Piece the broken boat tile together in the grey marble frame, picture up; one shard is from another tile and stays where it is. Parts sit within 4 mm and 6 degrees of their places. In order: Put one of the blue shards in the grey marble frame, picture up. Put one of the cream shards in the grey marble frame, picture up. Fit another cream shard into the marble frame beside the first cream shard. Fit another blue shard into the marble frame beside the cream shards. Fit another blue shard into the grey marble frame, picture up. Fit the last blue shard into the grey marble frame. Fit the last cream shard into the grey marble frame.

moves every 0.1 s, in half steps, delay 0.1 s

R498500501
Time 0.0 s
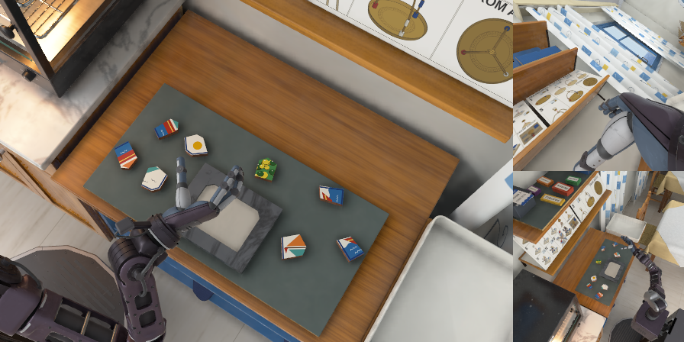C568 R486734347521485597596482477081t513490603i518589604m503590605r489590602l476588586e451803277

Rm500499500
Ri498500500m500484499r500491501l500498501
R497498503i496500500m500463488r500464495l502480506
Ri496500500m501453468r502447473l505455497
Ri497500500m502465463r502458456l506449473
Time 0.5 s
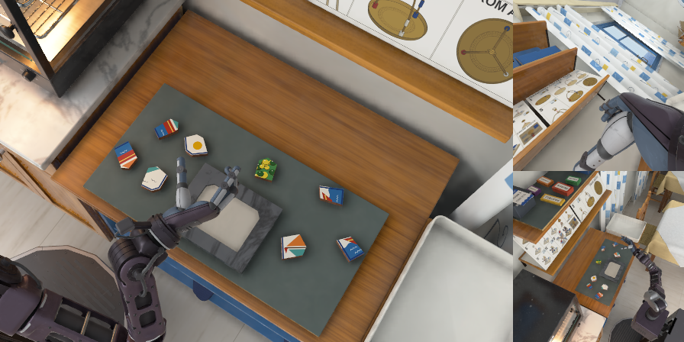C568 R486734348521485597596483477068t513490603i514589604m504552592r489552595l478565591e451803277

Rm501485474r502481463l503469461
Rl501490471
Rm500499495l501500489
Rm500500496r500500496l501500495
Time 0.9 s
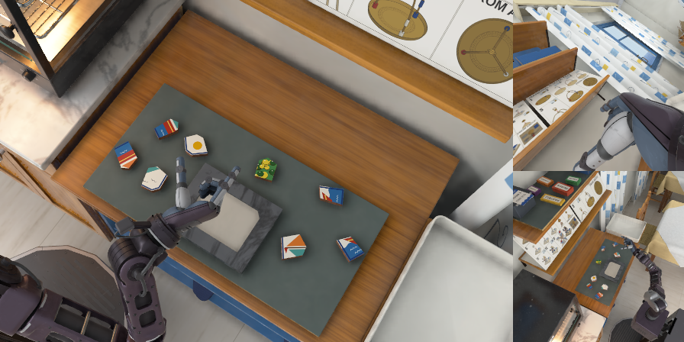C568 R486734348521485597596483477061t513489603i513589604m505536566r491533559l482532554e451803277

Rr500501497 B500498501
Rr500500498 B499493504
B498487508
B498480513
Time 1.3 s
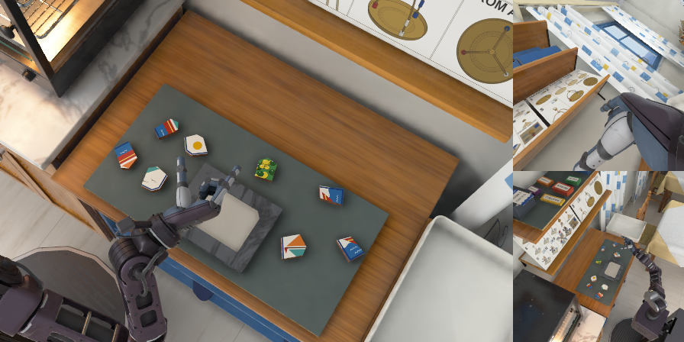C568 R487734347520485597596482478061t513489603i513589604m505537563r492534556l482533550e453803276

B497473517
B496467521
B496461524
B496455528
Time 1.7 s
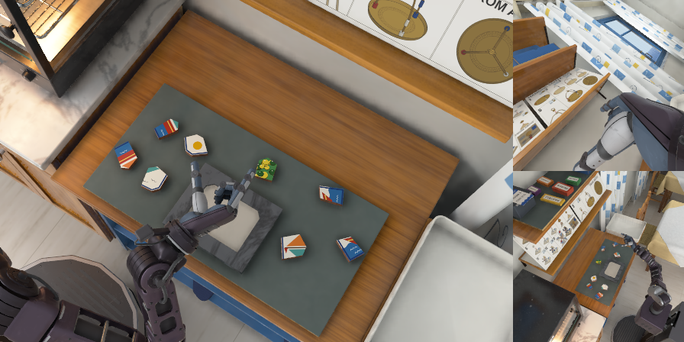C568 R494734346514485598597482483061t513489603i513589604m505537563r492533556l482533550e465804272

B496451531
B495447533
B495444535
B494441537
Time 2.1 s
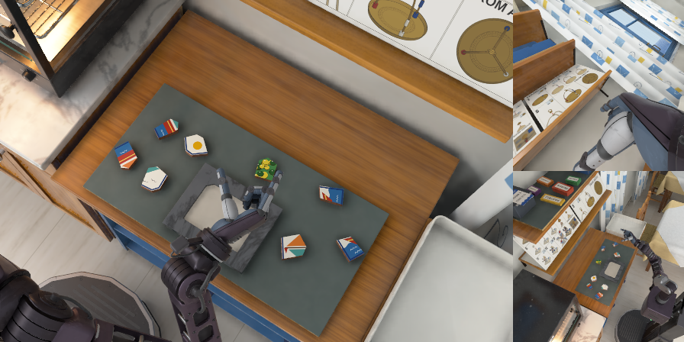C568 R507734344505485599598483493061t513489603i513589604m505537563r492533556l482533550e484803268

B494439539
B494436540
B495436540
B495436540
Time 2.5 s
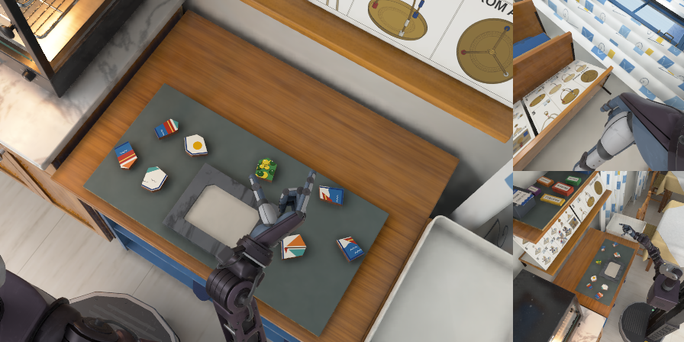C568 R521734343493485599598483504061t513489603i513589604m505537563r492533556l482533550e508803265

B495437539
B494440538
B494442537
B495444535
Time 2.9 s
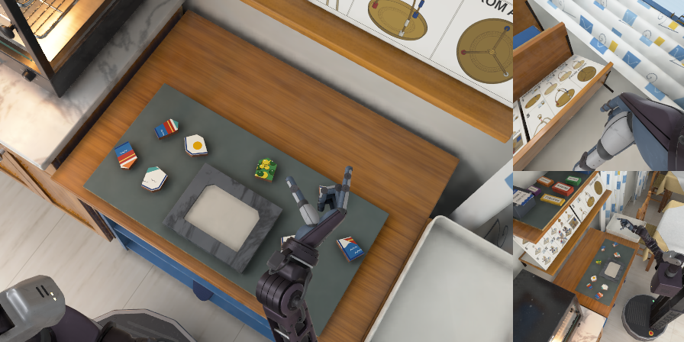C568 R535734344482485597597482516061t513489603i513589604m505537563r492533556l482533550e531803266

B495448532
B495452530
B496457527
B497463524
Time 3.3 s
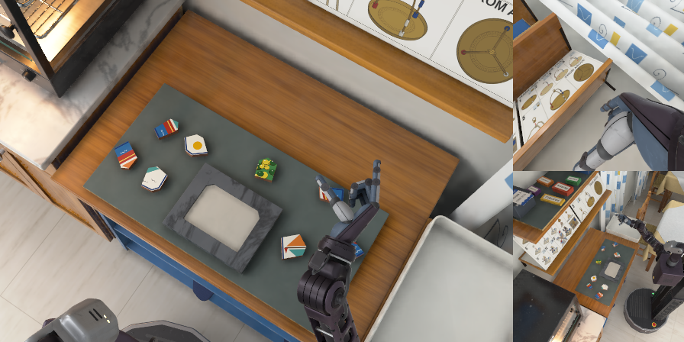C568 R547734346473485595595483524061t513489603i513589604m505537563r492533556l482533550e550803268

B497469520
B497475516
B498482511
B498488507
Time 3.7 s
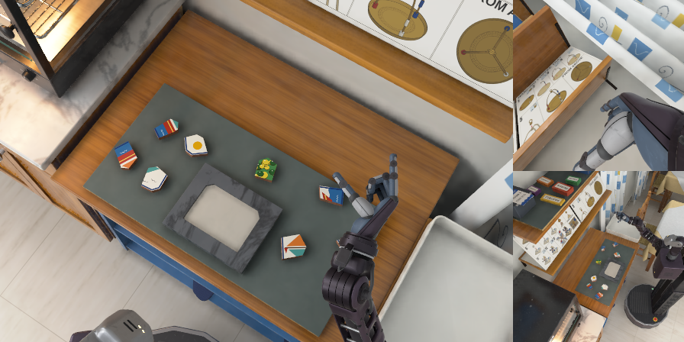C568 R553734348468485594594483529061t513489603i513589604m505537563r492533556l482533550e559803270

hold
hold
hold
hold
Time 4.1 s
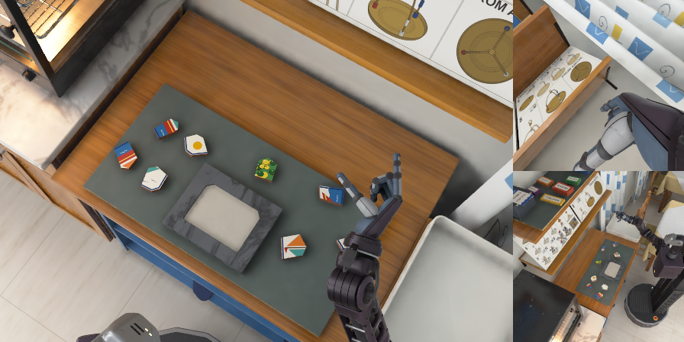C568 R553734348468485594594482529061t513489603i513589604m505537563r492533556l482533550e561803270

hold
hold
hold
hold
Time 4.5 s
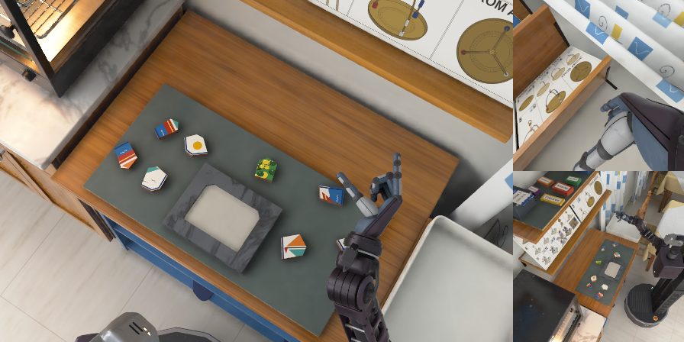C568 R554734348468485594594483529061t513489603i513589604m505537563r492533556l482533550e560803269

R500510500496494498500t500504501i500496501
R504526499490488498500t500506502i500494502
R512548498483478496500t500517503i500484503m500500498r500501499l500500499
R516564497476470494500t500506500i500494500m501500500r500501500
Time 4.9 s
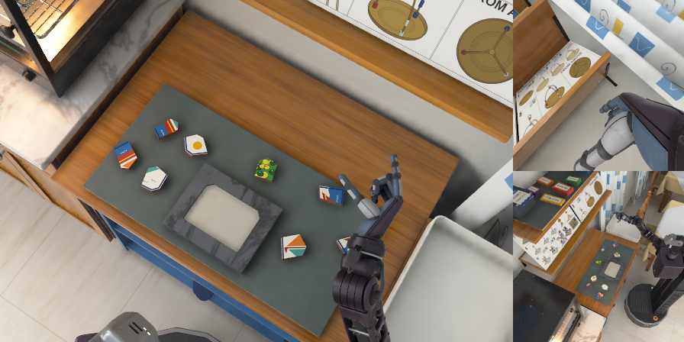C568 R555739348460491591591483538050t513497605i513581606m505537562r492534556l482533550e560805264

R520576496471462490500
R520582496470460486500t500498499i500503499m500500501
R520586496472458485500t500517500i500483500m500500499r500500499
R519586497472458482500t500501500i499500500m499500500r500499500l500500501
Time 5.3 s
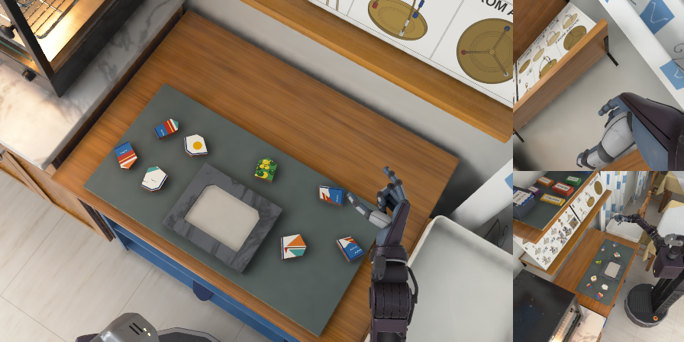C568 R559756347438512578577487563040t513503605i513575606m505537562r492534555l482533550e561803251

R520586499472456479500t500497499i500504499
R518588500475456477500
R517586499478456477500
R516588500478456474500i500501500m501500500
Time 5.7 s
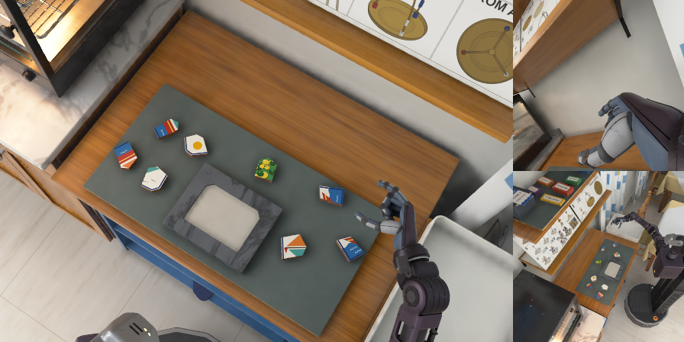C568 R562774345422533553553490584044t513501604i513578605m505537562r492533556l482533550e562800251

R516588500481454471500
R514588501484454469500e522450520
R513588500486456468500e528432518
R514588498489458468500e525434526
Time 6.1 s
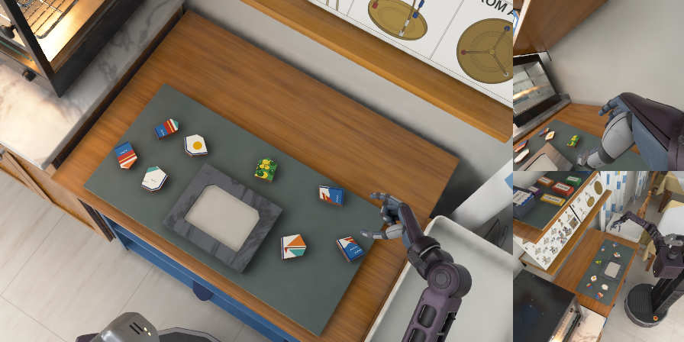C568 R565793345419554523523493597045t513500604i513579605m506537562r492533556l482533550e566792256

R516592497490458467500e515458545
R514592498493458467500e505482556
R510590499496458467500e501492560
R507586499498458470500e499486558
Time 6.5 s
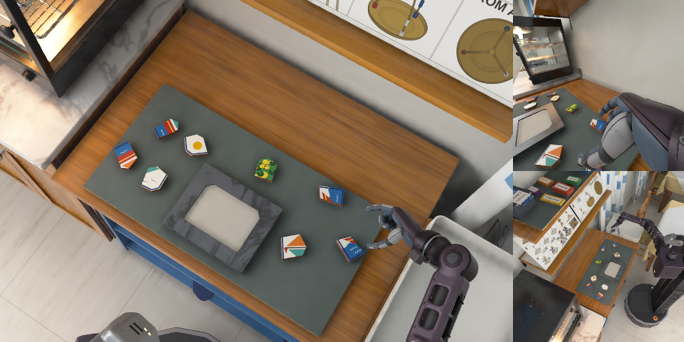C568 R569811343429570498493496600045t513500604i513579605m506537562r492533556l482533550e568786265

R507584499500462472500e498478551
R507582496500464472500e497478549
R507570496501470476500e492490540
R505554496501478483500e493500535
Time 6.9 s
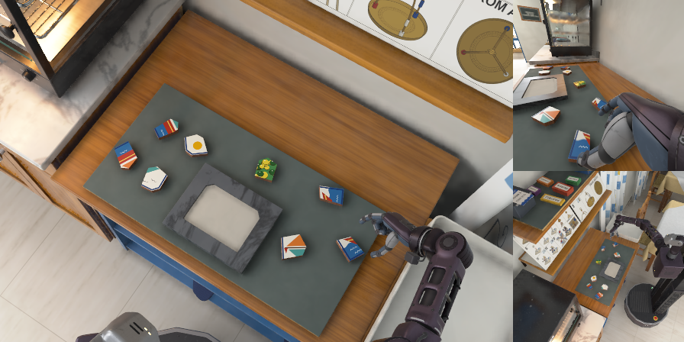C568 R572827343445582482469500595045t513500604i513579605m506537562r492533556l482533550e567783275

R500534497e495504519
R497514497502496496500
hold
hold
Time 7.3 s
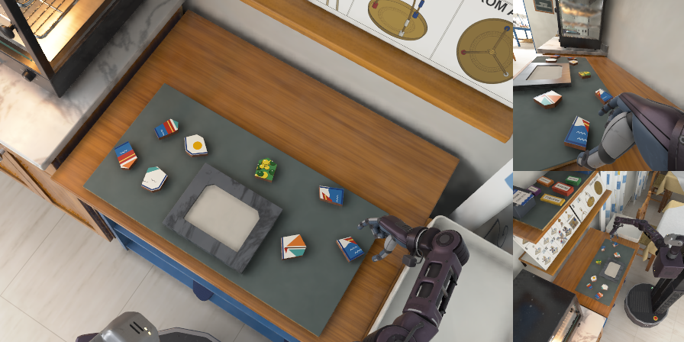C568 R572832342449584481464500593045t513500604i513579605m506537562r492533556l482533550e567783277

hold
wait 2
R496498498
R494498500
hold
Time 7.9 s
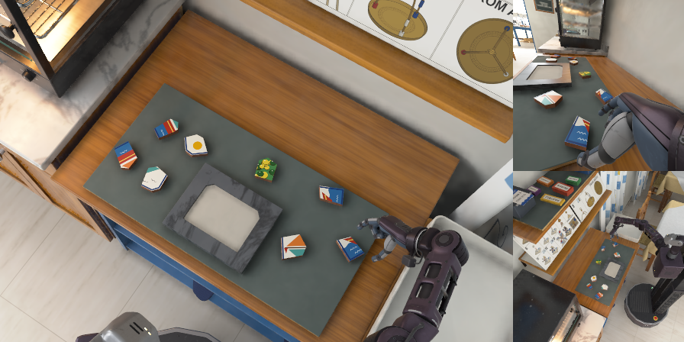C568 R572832342449584481464500593045t513500604i513579605m506537562r492533556l482533550e567783277

hold
hold
R482506497506500482500
R466514494512500464500
R455522490517498455500
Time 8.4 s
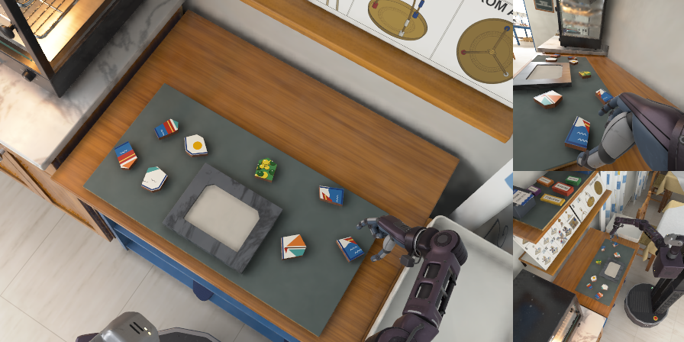C568 R570833342455588482464500593045t513500604i513579605m506537562r492533556l482533550e569781271

R455528490518498459500t500502500i500499500
R466530494512498474500t500507501i500494501m500500499r500501499l500500499
R482526497t500506500i500495500m499500500r500501500
R492518499t500505500i500490500
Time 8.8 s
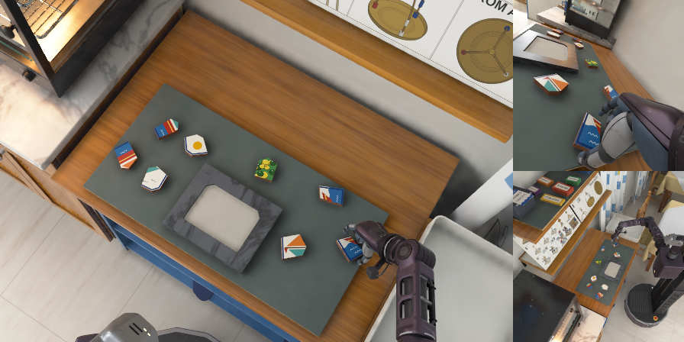C568 R564838341477597491463500593040t513504605i513575606m506537562r492534555l482533550e570777263

R497510500t500503500i500497500l501500500
Rt500504500i500496500
Ri500501500m501500500
R497500500t500499500
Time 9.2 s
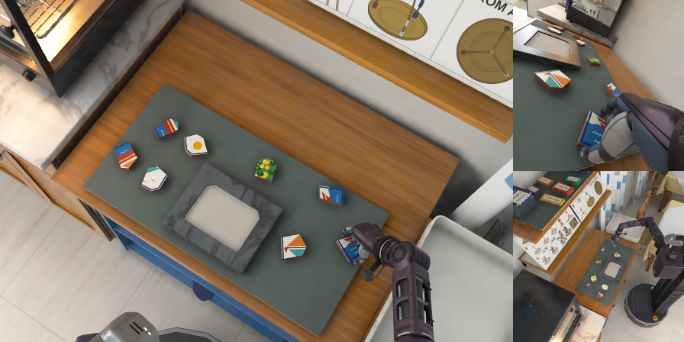C568 R563840341477597491463500593033t513508604i513571606m505537562r492534556l482533550e570778263

Rt500505500i500494500m500500499r500500499
Rt500511499i501488499m500500497r500500497l500500498
Rt500515499i501485499
Rt501514499m500500497l501500498
R497490500t501517498i501484498m500500497r500500498l501500498
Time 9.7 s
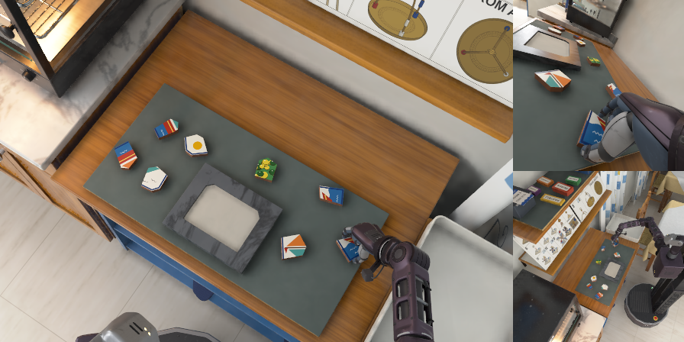C568 R563840341477597491463500593031t513509605i513569606m505537559r492534553l482533548e570778263

R497472500r500500498
R478456505502508499500m500500497r500500498l500500498
R447450511502518499500r500500498l500500498
R415456517499528498500
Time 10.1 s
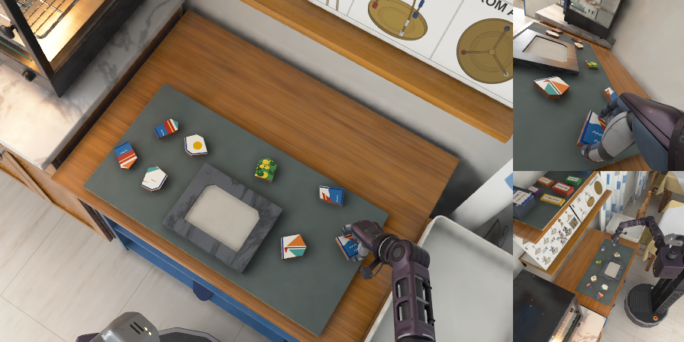C568 R559834342477597492468500595030t513510605i512569606m505537556r492534551l483533545e570775261

R396464519498534501500m500500498r500500498l500501498
R386474523498538501500
R382482524501540502500
R383486525501540502500m500501499r500501499l500501499
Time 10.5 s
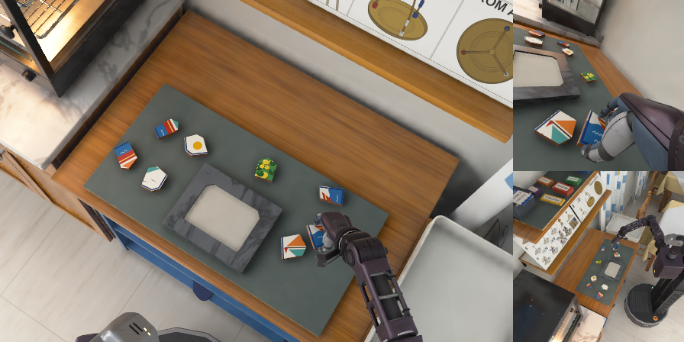C568 R538828346476597497491501600030t513510605i512569606m505537554r492534549l482534544e570774262

R382490524501540502500
R383492525501542502500
R386494526500542500500e471558595
R397496524500538500500r499501499l500501500
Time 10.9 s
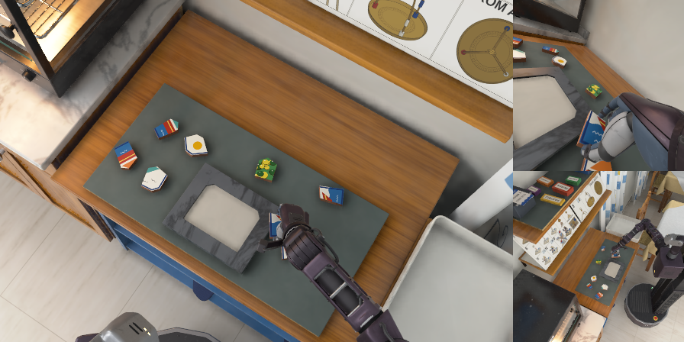C568 R515827351476597504519501598031t513510605i512569606m505538553r492535548l482534543e567785276

R416498518500530500500
R429500512501524502500e464522575
R434498511501520502500e471468584
R432500513500520500500e470412604
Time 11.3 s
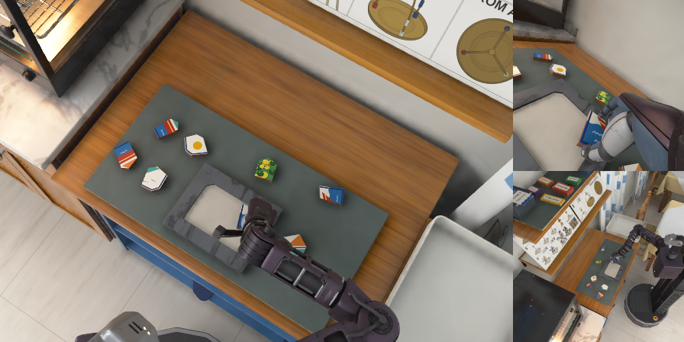C568 R500827355477597509536500593031t513510605i512569606m505538553r491536547l482535543e560788293

R432502513500522500500e453382615
R432504513499524498500e433374616
R429506512499526498500
R421508514499530498500e373392610
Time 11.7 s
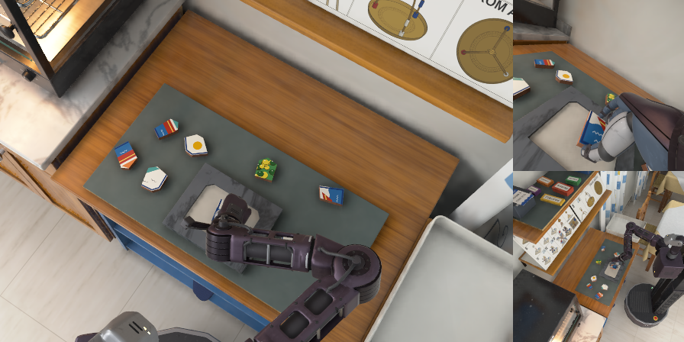C568 R486828358479597512550500587031t513510605i512569606m505538553r491536547l482535543e547766316

R419512516500530500500e357410594
R435514513500524500500e385444563
R457516505500514500500e429482534
R482510500
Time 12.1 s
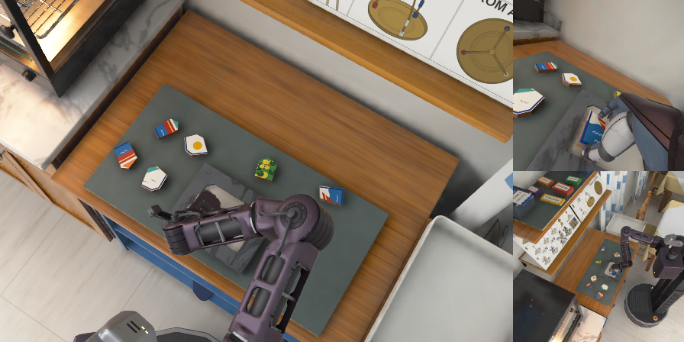C568 R474831361481597516563500577031t513510605i512569606m505538553r491536547l482535543e525754330

R494502500
hold
hold
R497508497e494500502
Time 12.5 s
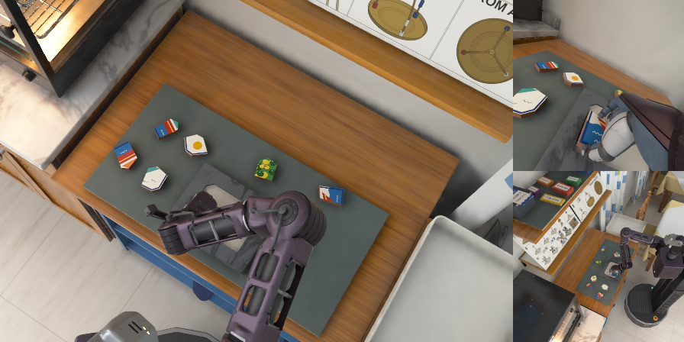C568 R473831361481597516564500577031t513510605i512569606m505538553r491536547l482535543e524754331

R497518497e488500505
R499520498e484498506
R497514500e488498505
R497510500e493500504
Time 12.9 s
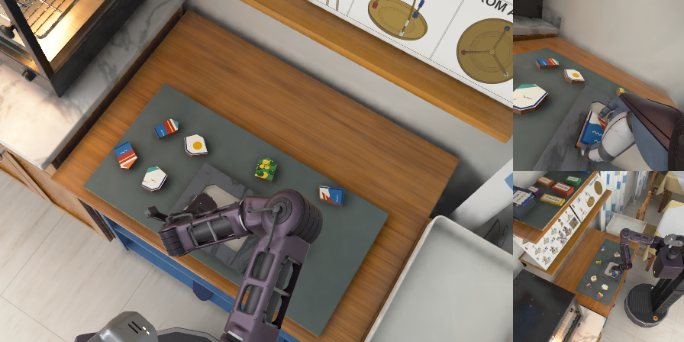C568 R473835361481597516564500577031t513510605i512569606m505538553r491536547l482535543e521754332

R499512498t500512499i501488499
Rt500504500i501496500
R499504498t500499500i500501500
Rt500497500i500503500
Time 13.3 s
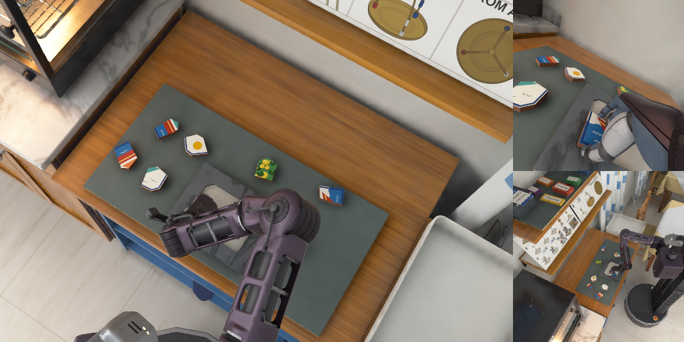C568 R473836361481597516564500577033t512508605i512571606m505538553r491536547l482535543e521755332

Rt501495500i500505500
hold
Rt500497500i500502500
Rm500499504r500499504l500500502
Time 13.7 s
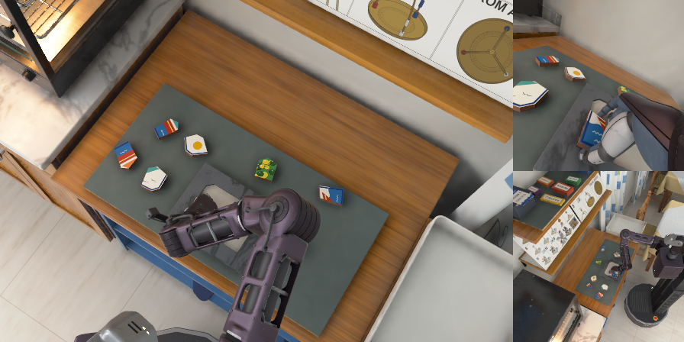C568 R473836361481597516564500577039t513504605i512575606m505538553r491536547l482535543e521755332

R497490500m500500505r500499503l500498504
R497474500m500500505r501498504l501498505
R501458526500498500500m500500505r500499504l500499503
R504450567500494500500m500499504r500500504e508460488
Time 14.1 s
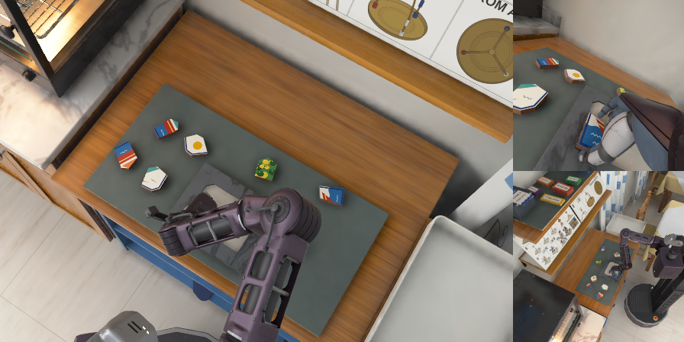C568 R473832362481597516563500577040t512504605i512574606m505537559r492534552l482533548e522752331

R507458604500490500500t500496500i500504500l500500501e499470493
R509474623500490500500r500500502e493492501
R510494630500488500500m500500501e486514509
R509512629500488500500l500500501
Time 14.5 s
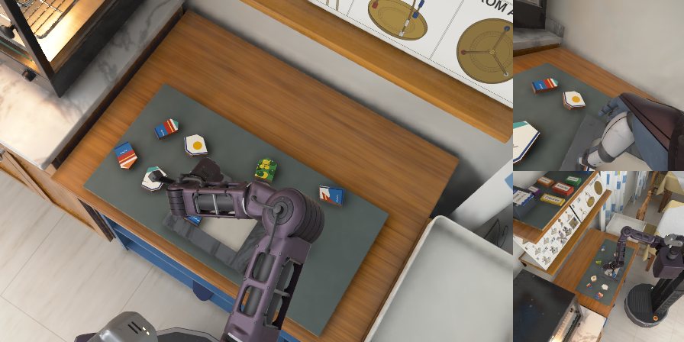C568 R475827385480597513558501581045t512500605i512578606m505536562r492534555l482533549e521749331

R508522609502490499500e479556518
R505528571502494499500e483554514
R503524534l501500501e492536506
R499512511
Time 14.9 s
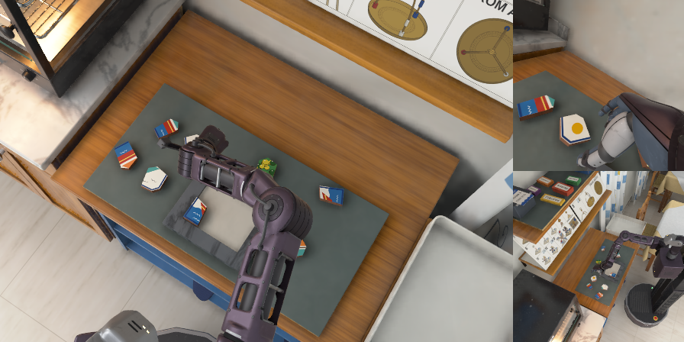C568 R477831401480597512554501584045t512500605i512578606m505536562r492534555l482533550e518758333

hold
R497500500l500499500
hold
hold
R487506503e494516502
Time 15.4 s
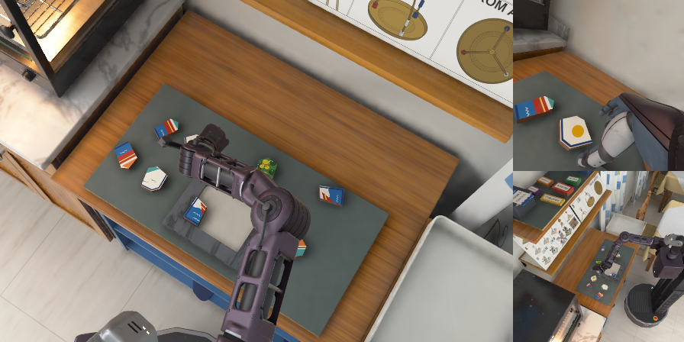C568 R477832402480597513554500584045t512500605i512578606m505536562r492534556l482533550e517759334

R476514509e487534506
R470526514500498500500e482550510
R473532515t500503500i500498500
R479534510t500504500i500497500e483544504
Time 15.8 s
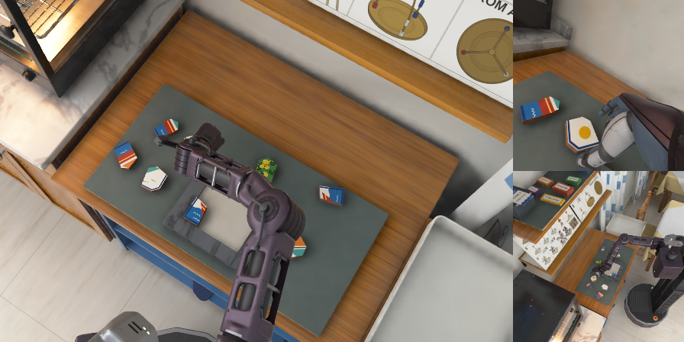C568 R473835404480597512553500585045t512500605i512578606m505536562r492534556l482532550e514767335

R487526506e488534502
R494516502t500504500e494518500
R497508500t501505500i501496500m500500499r500500499
R499504498t500503500i500497500m500501500r501500500
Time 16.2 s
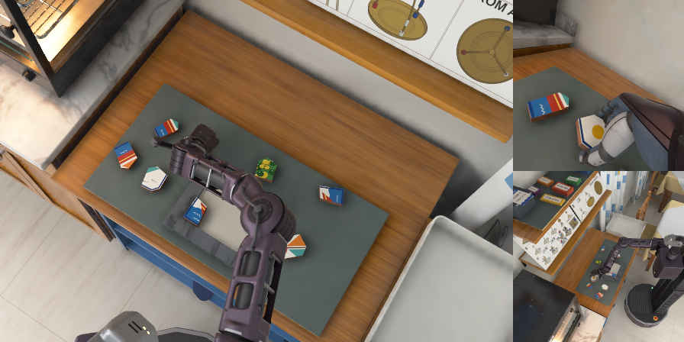C568 R471840405479597513553500585039t513504605i512575606m505536562r492534556l482532550e512771335

R497504497t500503500i500497500m500500501r500500501
R499500498t500503500i500497500m500500501r500500501
Rt500503500i500497500
Rt500503500i500496500
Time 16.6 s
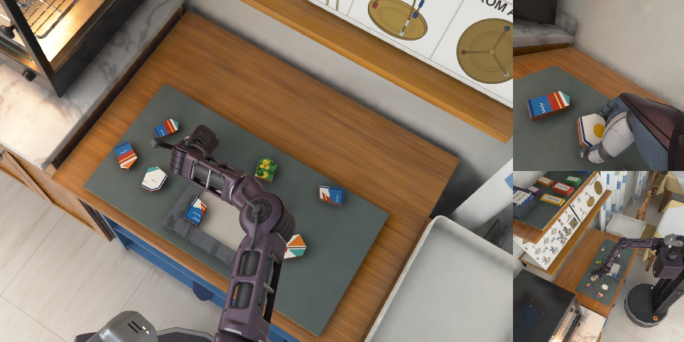C568 R471841405479597513553500585033t513508605i512571606m505537563r492534556l482532550e512772335

Rt500503500m500500499r500500499
Rt501509499i501491499m500500497r500500498l500501498
R499490498t501515499i502486499r500500497l501500498
R499472498m500500497l501500498
R505458491500488500500t501517498i501484498m500500497r500500498l501500498
R515452477500468500500r500500498
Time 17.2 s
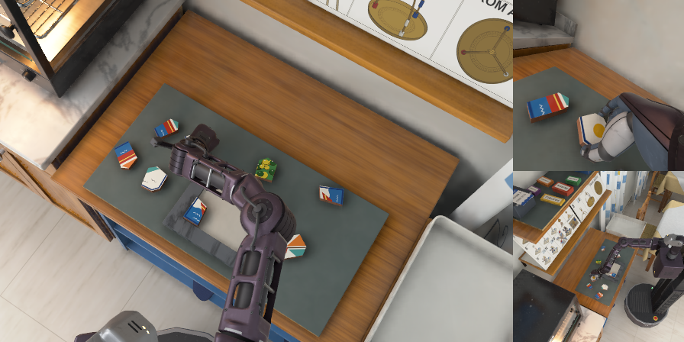C568 R471838405479597512553500585031t513510605i513570606m505537559r492534553l483533548e514769335

R524458467500448500500m500500497r500500498l500500498
R529466457500436500500e579460467
R532476455500430500500m500500497r500500498l500500498e576462463
R531482453500428500500
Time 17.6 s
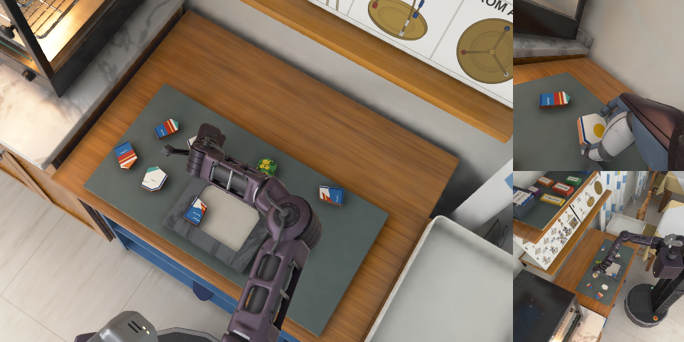C568 R476831398477597505520500598031t513510605i513570605m505537556r492533551l482533546e529761329

R529486454498430501500m500500498r500500498l500501498
R529490454498432501500
R528490458500434500500
R528492458500432500500m500501499r500501499l500501499
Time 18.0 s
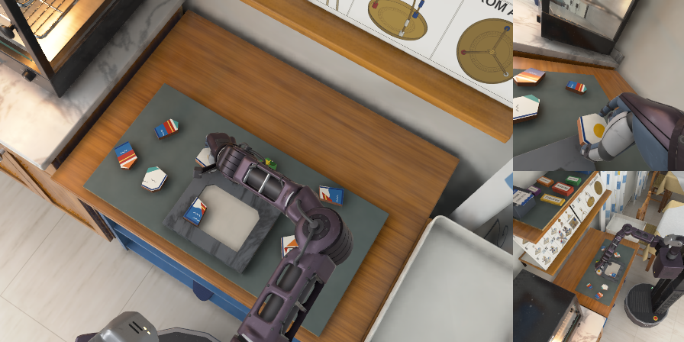C568 R482828389477597493473501596031t513510605i513570605m505537554r492533549l482534544e540758322

R529494457500428500500
R531496453500426500500
R530496451500426500500
R528496450500426500500r499501499
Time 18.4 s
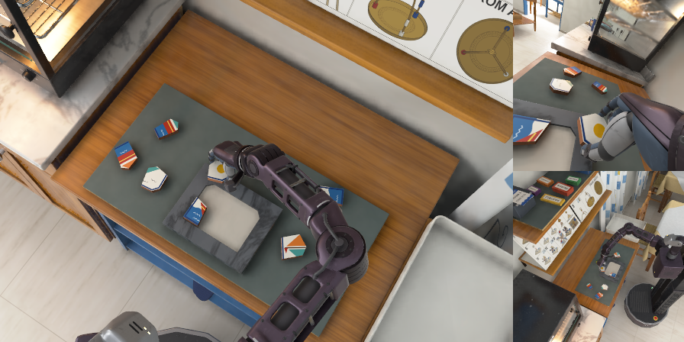C568 R489827380483597483432500573031t513510605i513570605m505538553r492534548l482535543e547769316

R527500451500426500500e500524497
R528502453500426500500e494514502
R528504453500426500500e489510509
R528506453499426498500e485506513
